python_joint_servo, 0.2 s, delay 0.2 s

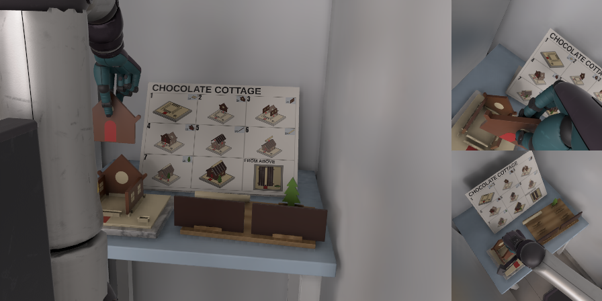R joints -6 1 13 90 -8 53 19, 509 150 257, 0 6 -100, 100 7 1, 3, tips 14 36 124, 24 53 126, 7 55 125, -10 42 56, -22 42 51. Torso joints 559. Base. Camera -307 -244 430, 94 18 -28, 19 -98 2
arm.servo_j([-0.101, 0.011, 0.228, 1.567, -0.140, 0.920, 0.327])
arm.gripper.move(0.003)
arm.move_thumb(0.014, 0.036, 0.124)
arm.move_index(0.024, 0.053, 0.126)
arm.move_middle(0.007, 0.055, 0.125)
arm.move_ring(-0.010, 0.042, 0.056)
arm.move_little(-0.022, 0.042, 0.051)
torso.move(0.559)
base.move(0.000, 0.000, 0.000)

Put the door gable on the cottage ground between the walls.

arm.servo_j([-0.132, 0.048, 0.250, 1.769, -0.213, 0.695, 0.441])
arm.gripper.move(0.000)
arm.move_thumb(0.017, 0.053, 0.118)
arm.move_index(0.022, 0.044, 0.123)
arm.move_middle(0.006, 0.048, 0.122)
arm.move_little(-0.021, 0.041, 0.052)
